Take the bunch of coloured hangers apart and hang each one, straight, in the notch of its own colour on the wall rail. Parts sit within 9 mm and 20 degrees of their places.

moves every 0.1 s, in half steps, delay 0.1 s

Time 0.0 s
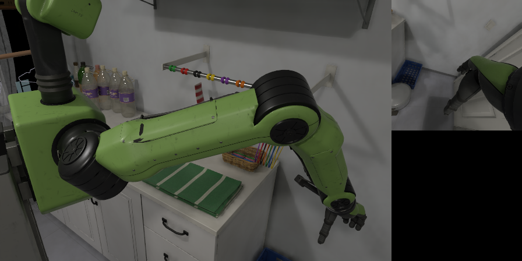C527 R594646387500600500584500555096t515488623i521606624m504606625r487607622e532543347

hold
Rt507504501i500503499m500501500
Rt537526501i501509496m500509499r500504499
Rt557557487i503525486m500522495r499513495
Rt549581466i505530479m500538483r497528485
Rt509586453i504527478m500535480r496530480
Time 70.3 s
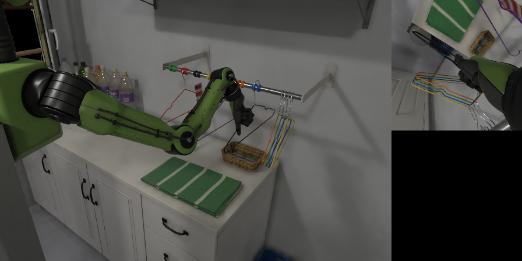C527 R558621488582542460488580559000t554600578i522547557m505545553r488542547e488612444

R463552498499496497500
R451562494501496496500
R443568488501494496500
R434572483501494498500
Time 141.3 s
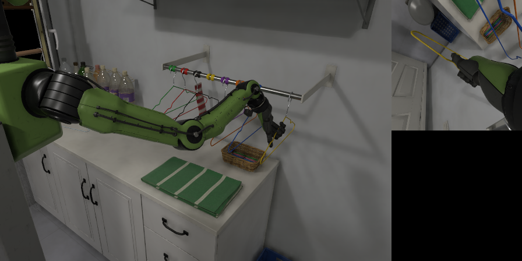C527 R586623479588529463496583555000t564596579i522552578m505554581r488550576e494604440

R508508503500500506500i501500500m500500499r499500500
R506508502500500506500t498501500i500500499m500500499r500500499
R504506501500500506500t497502500i500500499m500500498r500500499
R503504503501500504500t495502499i500500498m500500497r501500498
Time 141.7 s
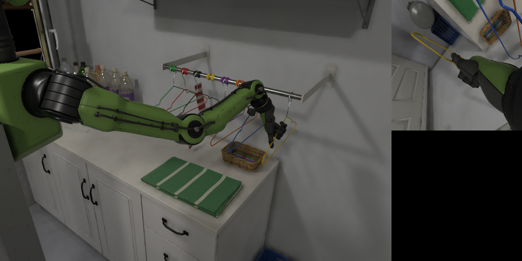C527 R588625479587533462492583555000t564596579i523550573m505551575r487547571e495601443

R501504503501500504500i500500497m500500497r500500498
R501502503t497501499m500500497r500500498
Rt496502499i500500497m500500496r500500497
R500502500499500502500i500500497m500500496r500500497
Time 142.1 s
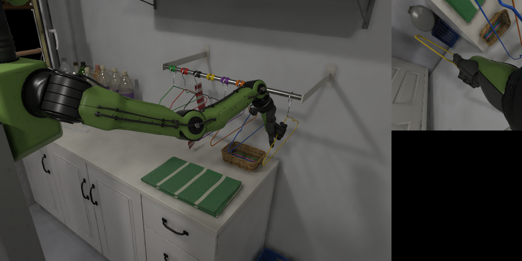C527 R588626480585536462490583555000t558598579i523550569m505551571r488547568e495599444

R500502500i500500497m500500497r500500497
Rt498500500i500500497m500500497r500500497
R499502502501500503500t499500500i500500497m500500497r500500497
Ri500500497m500500497r500500497
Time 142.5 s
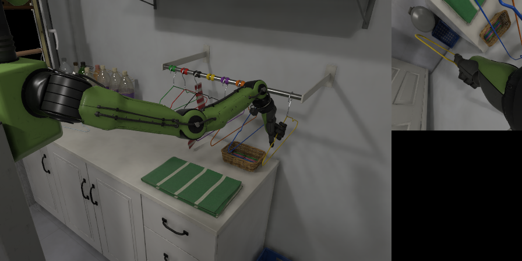C527 R589626480585536462489583555000t555600578i523550566m505551566r488547564e495598445

Ri500500497m500500497r500500497
R500502500499500502500i500500497m500501497
Rm500501497r500501497
R502502501i501501497m500501497r500501497
